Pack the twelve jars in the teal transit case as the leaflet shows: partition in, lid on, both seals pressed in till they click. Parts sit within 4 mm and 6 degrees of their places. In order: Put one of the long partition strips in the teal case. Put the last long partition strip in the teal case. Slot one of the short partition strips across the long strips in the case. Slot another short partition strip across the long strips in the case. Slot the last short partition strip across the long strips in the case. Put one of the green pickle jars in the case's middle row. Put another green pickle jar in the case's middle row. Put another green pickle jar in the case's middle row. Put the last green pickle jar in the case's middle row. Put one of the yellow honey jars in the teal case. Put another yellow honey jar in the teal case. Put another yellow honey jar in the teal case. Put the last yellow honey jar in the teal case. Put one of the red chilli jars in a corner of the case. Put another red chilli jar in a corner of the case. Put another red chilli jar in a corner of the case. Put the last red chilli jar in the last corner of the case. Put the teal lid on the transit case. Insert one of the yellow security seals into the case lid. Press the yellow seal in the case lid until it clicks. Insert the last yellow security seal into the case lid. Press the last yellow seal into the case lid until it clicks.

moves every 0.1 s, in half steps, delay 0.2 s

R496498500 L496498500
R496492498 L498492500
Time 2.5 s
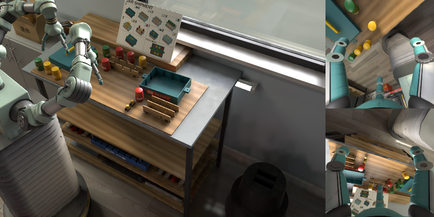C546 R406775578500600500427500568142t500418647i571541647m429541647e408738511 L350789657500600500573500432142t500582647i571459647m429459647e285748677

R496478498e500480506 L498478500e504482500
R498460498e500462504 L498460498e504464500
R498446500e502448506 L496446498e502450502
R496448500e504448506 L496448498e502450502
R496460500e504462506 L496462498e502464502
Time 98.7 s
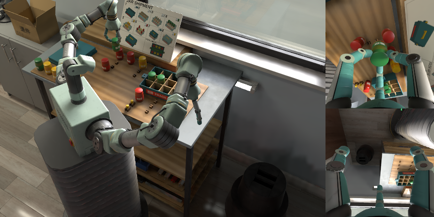C546 R519765508500600500448500585142t500418647i571541647m429541647e492729447 L425816705499600501536499593038t500526646i524486646m477487646e368777668

L607496407t500485494m519511491
L607496407i481511491
L607496407e586494495
L605496408t500486494m518511491e590492491
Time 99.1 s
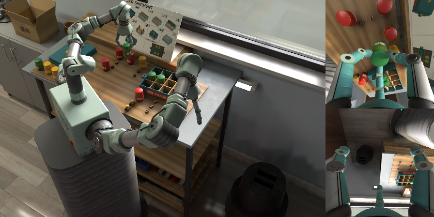C546 R519765508500600500448500585142t500418647i571541647m429541647e492729447 L444816689499600501536500593038t500526646i524486646m477487646e380777669

L605494408i481510492
L605496408
L607496407
L607496409
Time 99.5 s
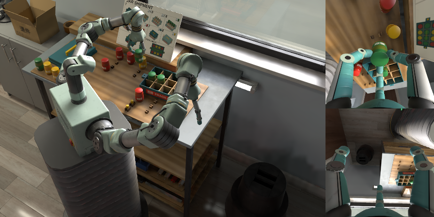C546 R519765508500600500448500585142t500418647i571541647m429541647e492729446 L462816674499600501536500593038t500526646i524486646m477487646e395776667

L605496410
L605496410
L605496408500498498500
L601500410
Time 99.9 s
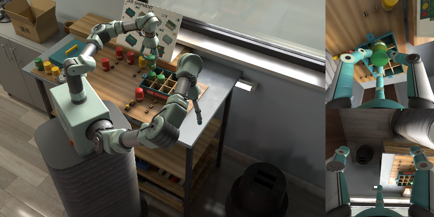C546 R519765508500600500448500585142t500418647i571541647m429541647e492729446 L484816657499600500536500593038t500526646i524486646m477487646e414776661

L597502414
L582506429
L559508448i482510492m518510492
L532508470
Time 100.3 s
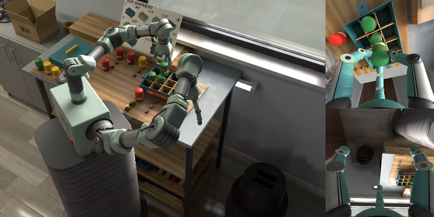C546 R519765508500600500448500585142t500418647i571541647m429541647e492729446 L499817644500600500535500594038t500526646i524486646m477487646e431775651

L511504487
hold
hold
hold
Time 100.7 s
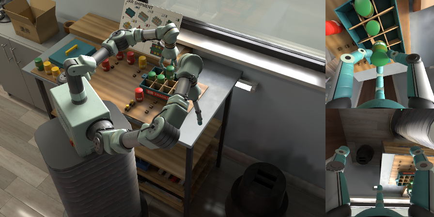C546 R519765508500600500448500585142t500418647i571541647m429541647e492729446 L503818640500600500535500594038t500526646i524486646m477487646e435776648

hold
L498508500
L498520500
L496542502
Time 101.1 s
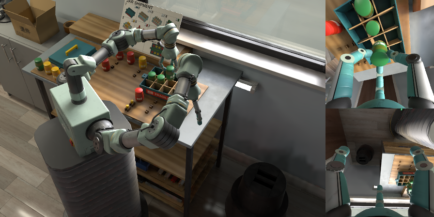C546 R519765508500600500448500585142t500418647i571541647m429541647e492729446 L504819640500600500535500594038t500526646i524486646m477487646e435776648

L496556502e502548504
L496570500e500558504
L496572500498502500500e502560504
L496566500
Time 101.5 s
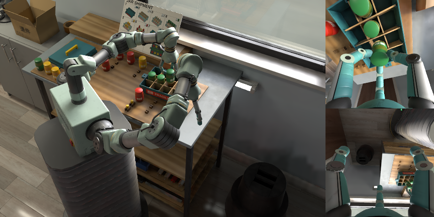C546 R519765508500600500448500585142t500418647i571541647m429541647e492729446 L504827640500600500535500594038t500526646i524486646m477487646e435783649

L496554500
L496538498
L496528498
L496516500
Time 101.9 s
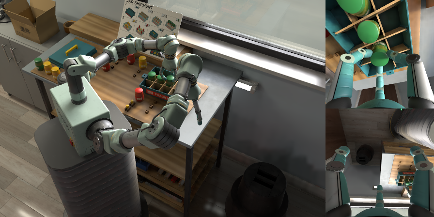C546 R519765508500600500448500585142t500418647i571541647m429541647e492729446 L503838640500600500536500593038t500526646i524486646m477487646e434791650

hold
L498498500
hold
hold
Lt500493498i490505497m509505497
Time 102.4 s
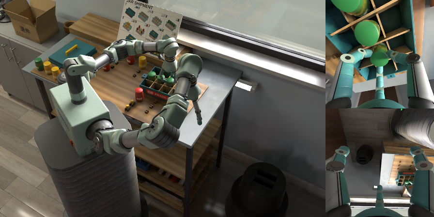C546 R519765508500600500448500585142t500418647i571541647m429541647e492729446 L503841640500600500536500593038t500526646i524486646m477486646e434792650

Lt500501500i499500500m501500500
Lt500502500i501499500m499499500
L496496500t500502500i502499500m498499500
L496484500t500503500i503499500m497498500
L492468502t500508500i507496500m493496500
L470456508t500513500i510494500m489494500
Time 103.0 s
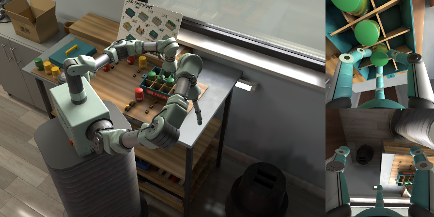C546 R519765508500600500448500585142t500418647i571541647m429541647e492729446 L503840640500600500536500593044t500529646i527485646m474485646e434792650

L441452516
L407458524i505497500
L382468531500502500500
L366482536
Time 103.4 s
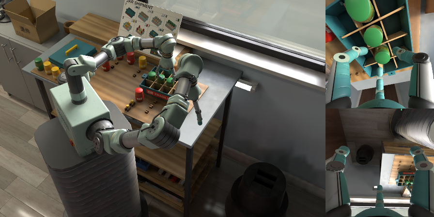C546 R519765507500600500448500585142t500418647i571541647m429541647e492729446 L496833642500600500536500593067t500542646i536479646m464479647e427788655

L360490539
L360496537500502502500
L362498536
L364498534500504502500e372512530
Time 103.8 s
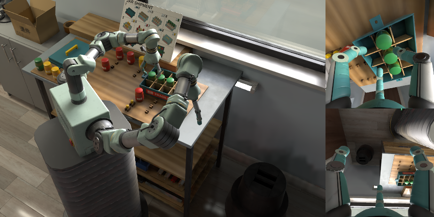C546 R519765508500600500448500585142t500418647i571541647m429541647e492729446 L470831650500600501537499593069t500542646i537479646m463479647e406788665

L364498536498504500500
L362498534
L362496536
L362498536500502502500
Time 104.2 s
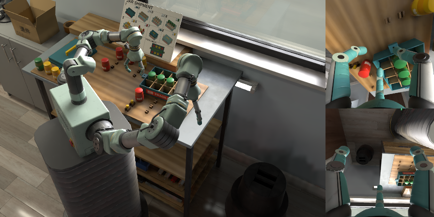C546 R519765508500600500448500585142t500418647i571541647m429541647e492730447 L446831656501600500539500592069t500542646i537479646m463479647e382790669

L364498536500504502500
L364498534
L364496534
L364496534500502500500
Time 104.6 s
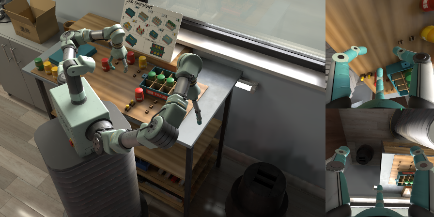C546 R519765508500600500448500585142t500418647i571541647m429541647e492730447 L426831662500600500540500592069t500542646i537479646m463479647e358789667

L362498536500504500500
L362498534e374482439
L364498534500504502500
L364498534
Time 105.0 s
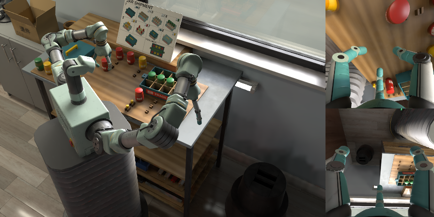C546 R519765508500600500448500585142t500418647i571541647m429541647e492730447 L402831668501600500542500591069t500542646i537479646m463479647e334787658

L364498534
L364498536502502500500
L364496534
L364496534500504500500
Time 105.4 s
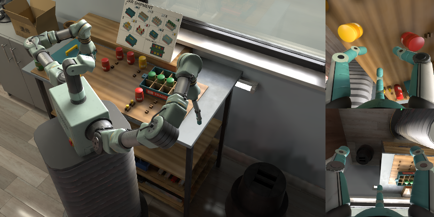C546 R519765508500600500448500585142t500418647i571541647m429541647e493729447 L379831674500600500543500590069t500542646i537479646m463479647e316783645

L364496534e442482431
L364496534500504502500e452486439
L364498536
L364498534
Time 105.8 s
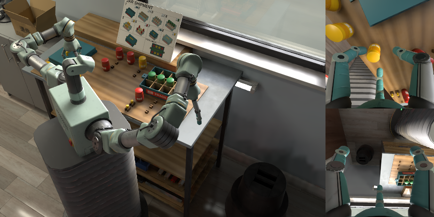C546 R519765508500600500448500585142t500418647i571541647m429541647e493729447 L355831680500600499545500589069t500542646i537479646m463479647e305780633

L362498534502502502500
L364496534
L364496534502504500500e486488475
L364500534e493494486
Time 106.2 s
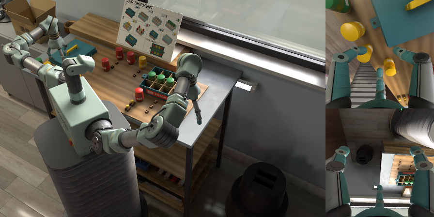C546 R519765508500600500448500585142t500418647i571541647m429541647e493729447 L332831687500600500546500589069t500542646i537479646m463479647e299777625

L364504534e500496500
L372510532500502502500e507496510
L386516529e509506513
L419524519e507514514
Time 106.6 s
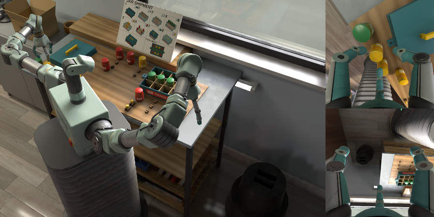C546 R519765508500600500448500585142t500418647i571541647m429541647e493729447 L309832693501600500547500588069t500542646i537479646m463479647e299775624

L453526511e505514510
L482518503
hold
hold
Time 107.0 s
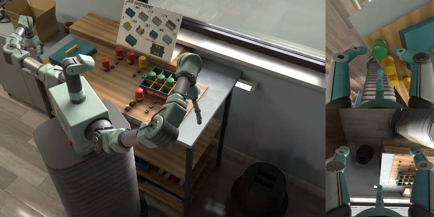C546 R519765508500600500448500585142t500418647i571541647m429541647e493729447 L298836696500600500548500588069t500542646i537479646m463479647e300777626

hold
hold
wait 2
L500498496
hold
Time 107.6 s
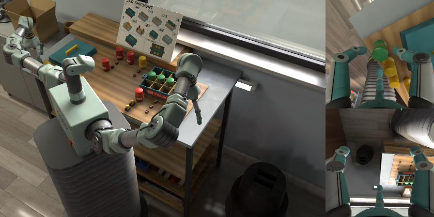C546 R519765508500600500448500585142t500418647i571541647m429541647e493729447 L298837696500600500548500588069t500542646i537479646m463479647e300777626

hold
hold
L502516496t500496500i497502500m504502500
L502534496t500489500i490506500m510506500
L502534496t500489500i490506500m510506500
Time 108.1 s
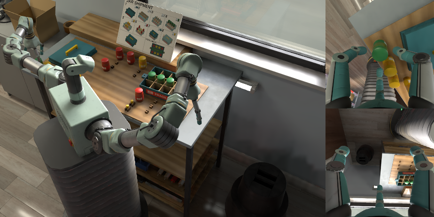C546 R519765508500600500448500585142t500418647i571541647m429541647e493729447 L298837696500600500548500588067t500541646i536479646m464479647e300778626

L500520498t500489500i490506500m510506500
Lt500497500i495503499m505503499
Lt500487496i484509493m517510493
Lt500479491i474515486m526515486
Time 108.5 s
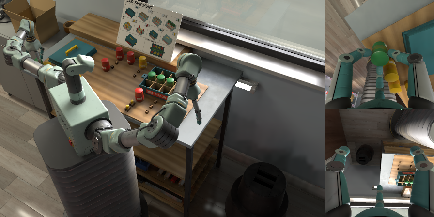C546 R519765508500600500448500585142t500418647i571541647m429541647e493729447 L298842696500600500548500588042t500529646i525485646m475486647e300780626

L500494496t500478490i473515485m526515485
L500480496i475515486m525514486
L502462496t500480491i476515487
L506426496m524514487
L516396493e508448502
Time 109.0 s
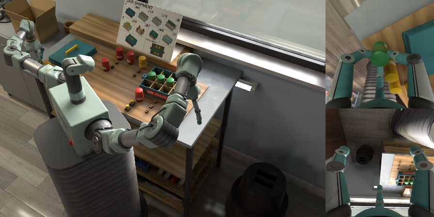C546 R519765508500600500448500585142t500418647i571541647m429541647e493729447 L298841696500600500548500588037t500527645i523486645m477487645e300779625

L537378488500498498500e510438495
L563382482500496498500e510442493
L597412474e506458492
L622448467500494500500e500484492
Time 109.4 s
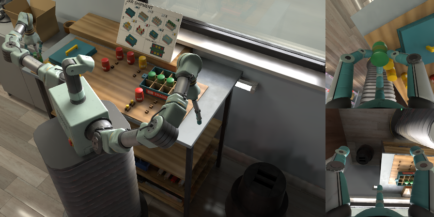C546 R519765508500600500448500585142t500418647i571541647m429541647e493729447 L302825695500600500547500588037t500527645i523487645m477487645e301769624

L642478461e500504502
L650490459500494500500e505514514
L652496459e514518529
L654496457500494498500e520520539
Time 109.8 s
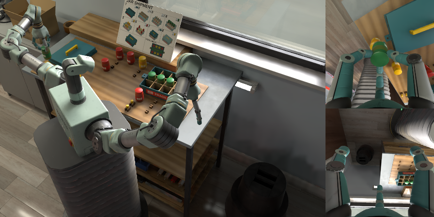C546 R519765508500600500448500585142t500418647i571541647m429541647e493729447 L323816690500600500545500589037t500527645i523487645m477487645e301768624

L652496457500494498500e531522552
L652496457500494498500e542526564
L652496457500494498500e555528575
L652496455t500481492i477515488e567528582
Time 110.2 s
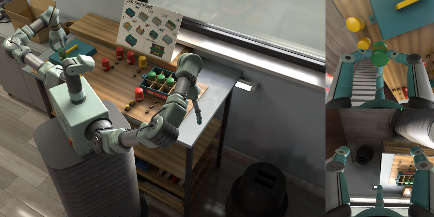C546 R519765508500600500448500585142t500418647i571541647m429541647e493729447 L349816683499600500542500591037t500527645i523487645m477487645e306772632

L652496455500494498500e582534589
L651498453
L651498453500494500500
L651496453m523513488
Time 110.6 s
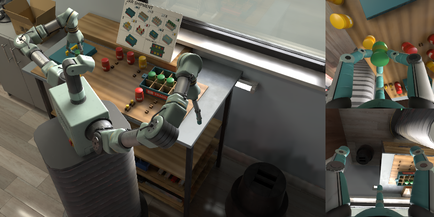C546 R519765508500600500448500585142t500418647i571541647m429541647e493729447 L379816675500600501539499592037t500527645i524487645m477487645e318777647

L651496453498494498500
Re502500502 L651496453498494498500e659554577
Re502500502 L651496453498494498500e658526559
Re502500502 L651494453500496500500e655496545
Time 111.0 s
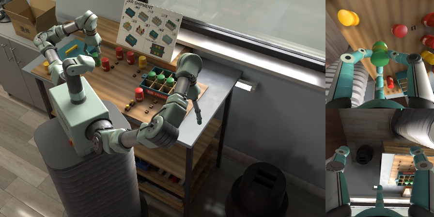C546 R519765508500600500448500585142t500418647i571541647m429541647e493729447 L402816669500600500536500593037t500527645i524487645m478487645e342788662

Re502500502 L651494451502496500500e652482531
L649496451502494500500i477514488m522514488e647474519
L649496451e647464507
L649496451500494498500e642460497
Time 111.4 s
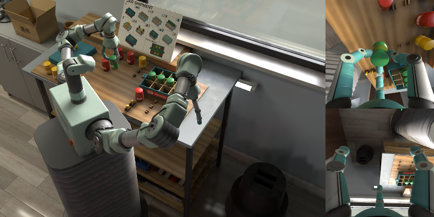C546 R519765508500600500448500585142t500418647i571541647m429541647e493729447 L432816660499600500533500594037t500527645i524487645m478487645e369786669

L649496451e645458485
L649494451500494498500e643470477
L649496449500494498500e650478465
L649496449500494498500e650486455
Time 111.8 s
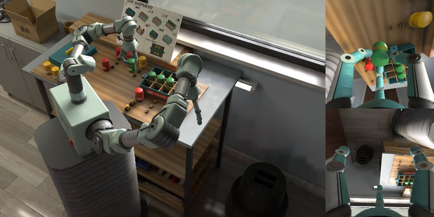C546 R519765508500600500448500585142t500418647i571541647m429541647e492729447 L455816653499600500530500595037t500527645i524487645m477487645e393779668

L647498449500496498500e645494445
L647496449500496498500
L647496449500496498500
L645498451500494498500
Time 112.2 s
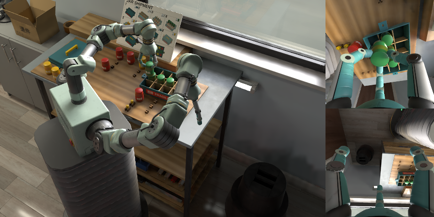C546 R519765508500600500448500585142t500418647i571541647m429541647e492729446 L481816645499600500527500596037t500527645i524487645m477487645e418777659

L637500454
L624504456502496498500
L592510468502498498500
L559512480
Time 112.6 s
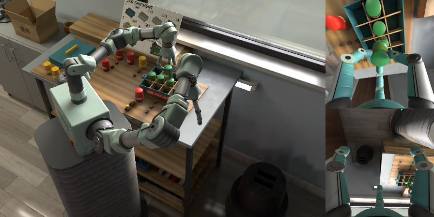C546 R519765508500600500448500585142t500418647i571541647m429541647e493729446 L506816637499600500524500597037t500527645i524487645m477487645e441774643

L526510492
hold
hold
hold
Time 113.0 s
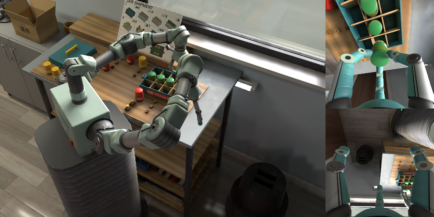C546 R520765507500600500448500585142t500418647i571541647m429541647e492729446 L517818633500600501523500597037t500527645i524487645m477487645e448774635

hold
hold
hold
hold
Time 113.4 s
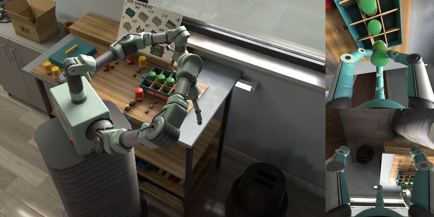C546 R519765508500600500448500585142t500418647i571541647m429541647e492729446 L517818633500600501523499597037t500527645i524487645m477487645e448774635

L492496502
hold
hold
hold
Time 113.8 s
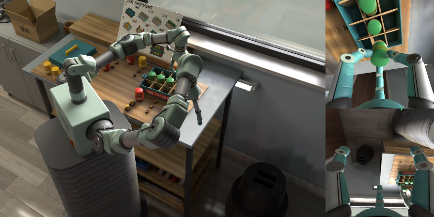C546 R519765508500600500448500585142t500418647i571541647m429541647e492729446 L517818633500600501523500597037t500527645i524487645m477487645e447774636

hold
L496508500
L494522500
L492542500
L494556502m521514489
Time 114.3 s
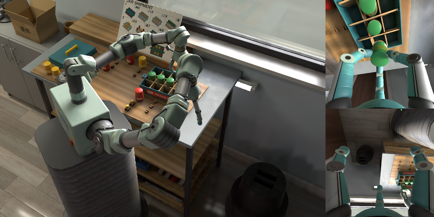C546 R519765507500600500448500585142t500418647i571541647m429541647e492729446 L516821633500600501523500597037t500527645i524487645m477487645e447775636

L496568502
L496574500498498500500
L496566500
L496554500
